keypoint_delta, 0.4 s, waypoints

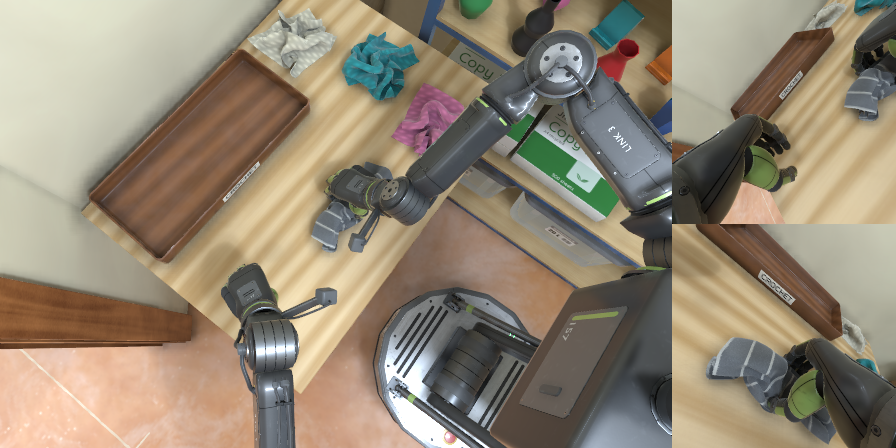R 31 919 280, 1 100 -1, -77 1 64, 44, tips 17 16 124, 21 75 125, 4 75 125, -12 75 122, -28 71 109. L -125 843 92, 0 100 -1, 53 -1 -85, 26, tips 15 -26 125, 21 -67 125, 4 -68 125, -12 -68 122, -28 -69 110. Base. Camera 933, 1 97 25, 100 -1 0

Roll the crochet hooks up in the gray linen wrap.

R500502500489500510512500491t500521496i500488498m500494499r500497500l500500500 L500500500502500496497500504t500499500i500500500m500500500r500500500l500500500 B500500500
